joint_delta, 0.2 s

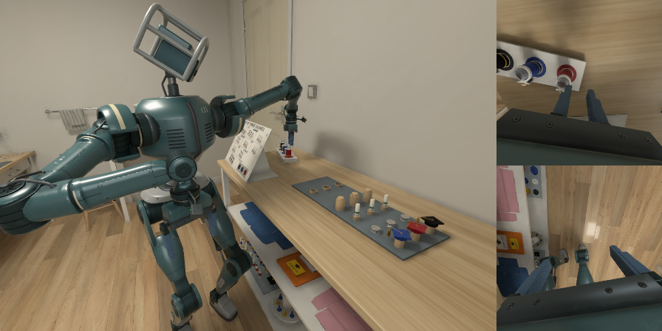R joints 70 48 -74 121 -101 97 -110, 378 -173 108, 0 0 -100, 0 -100 0, 110. L joints 129 55 89 81 -119 -65 -78, 17 717 128, 0 0 -100, 78 -63 0, 28. Torso joints 359. Base. Camera 833 -378 484, -70 63 -34, 68 73 -5

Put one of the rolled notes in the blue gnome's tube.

L472402556601509533517500 B500500500
